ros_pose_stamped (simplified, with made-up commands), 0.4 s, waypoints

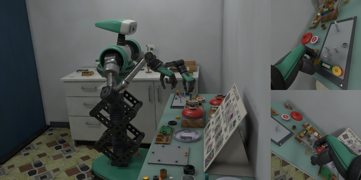R 430 -355 193, 0 0 -100, 100 8 0, 29, tips 15 25 124, 24 69 125, 7 70 126, -10 40 66, -22 39 60. L 519 59 44, 1 0 -100, -73 68 0, 15, tips 16 -32 124, 23 -63 125, 6 -62 124, -10 -40 63, -21 -39 57. Base. Camera 647 -1959 648, -25 93 -28, 97 24 -7
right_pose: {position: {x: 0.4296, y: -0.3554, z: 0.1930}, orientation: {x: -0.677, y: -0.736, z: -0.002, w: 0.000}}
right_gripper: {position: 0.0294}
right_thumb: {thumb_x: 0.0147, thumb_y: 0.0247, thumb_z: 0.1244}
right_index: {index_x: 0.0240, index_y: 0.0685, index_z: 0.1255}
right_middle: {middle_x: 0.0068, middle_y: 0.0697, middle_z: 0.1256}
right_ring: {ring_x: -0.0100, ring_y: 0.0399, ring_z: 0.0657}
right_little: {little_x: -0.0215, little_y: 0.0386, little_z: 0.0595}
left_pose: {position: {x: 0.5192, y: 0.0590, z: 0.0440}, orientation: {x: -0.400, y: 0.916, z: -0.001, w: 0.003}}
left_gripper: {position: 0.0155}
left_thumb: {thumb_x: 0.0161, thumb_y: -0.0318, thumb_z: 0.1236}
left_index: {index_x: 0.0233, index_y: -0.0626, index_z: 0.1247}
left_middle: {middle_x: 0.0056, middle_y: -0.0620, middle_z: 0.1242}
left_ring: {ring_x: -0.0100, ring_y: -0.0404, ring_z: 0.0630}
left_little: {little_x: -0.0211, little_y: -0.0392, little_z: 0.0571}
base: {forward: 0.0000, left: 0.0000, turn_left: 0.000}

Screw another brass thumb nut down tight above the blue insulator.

right_pose: {position: {x: 0.4295, y: -0.3555, z: 0.1923}, orientation: {x: -0.674, y: -0.738, z: -0.001, w: 0.002}}
right_gripper: {position: 0.0289}
right_thumb: {thumb_x: 0.0143, thumb_y: 0.0245, thumb_z: 0.1245}
right_index: {index_x: 0.0239, index_y: 0.0683, index_z: 0.1247}
right_middle: {middle_x: 0.0066, middle_y: 0.0710, middle_z: 0.1258}
right_ring: {ring_x: -0.0101, ring_y: 0.0408, ring_z: 0.0650}
right_little: {little_x: -0.0214, little_y: 0.0390, little_z: 0.0591}
left_pose: {position: {x: 0.5213, y: 0.0590, z: 0.0437}, orientation: {x: -0.121, y: 0.993, z: 0.000, w: 0.003}}
left_gripper: {position: 0.0010}
left_thumb: {thumb_x: 0.0160, thumb_y: -0.0551, thumb_z: 0.1146}
left_index: {index_x: 0.0220, index_y: -0.0501, index_z: 0.1209}
left_middle: {middle_x: 0.0055, middle_y: -0.0513, middle_z: 0.1193}
left_ring: {ring_x: -0.0099, ring_y: -0.0404, ring_z: 0.0592}
left_little: {little_x: -0.0207, little_y: -0.0393, little_z: 0.0543}
base: {forward: 0.0001, left: -0.0004, turn_left: 0.000}
